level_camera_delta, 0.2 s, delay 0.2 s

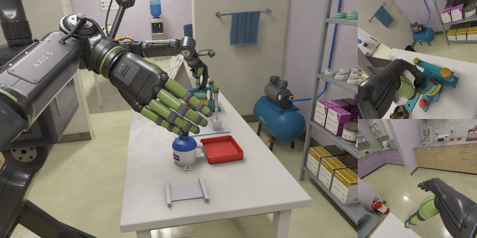R 8 168 444, 70 66 28, 36 0 -93, 96, tips 15 -12 123, 21 106 124, 4 106 125, -13 107 122, -28 104 102. L 84 377 1231, -1 100 1, -47 0 -88, 23, tips 10 -26 124, 27 -59 126, 11 -68 125, -9 -39 66, -21 -39 59. Base. Camera 497, -2 41 91, 100 6 0

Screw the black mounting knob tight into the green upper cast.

R500500500500500500500t500500500i500500500r500500500 L500500500500500500509t501504500i503495500m497496500r500500500l500500500 B500500500
